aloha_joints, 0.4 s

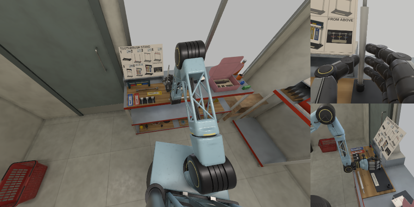R joints -16 57 -4 118 -3 -85 94, 841 196 124, 96 29 0, 29 -96 0, 9, tips 0 -18 176, 30 15 178, 0 15 178, -30 15 178. Torso joints 545. Base. Camera 12 213 845, 57 8 -82, 14 -99 0
[-0.286, 0.998, -0.073, 2.052, -0.046, -1.477, 1.635, 0.06, 0.000, -0.018, 0.176, 0.030, 0.015, 0.178, 0.000, 0.015, 0.178, -0.030, 0.015, 0.178, 0.545, 0.000, 0.000, 0.000]

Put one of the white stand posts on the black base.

[-0.286, 0.998, -0.073, 2.053, -0.047, -1.477, 1.635, 0.08, 0.000, -0.020, 0.176, 0.030, 0.018, 0.178, 0.000, 0.018, 0.178, -0.030, 0.018, 0.178, 0.545, 0.000, 0.000, 0.000]
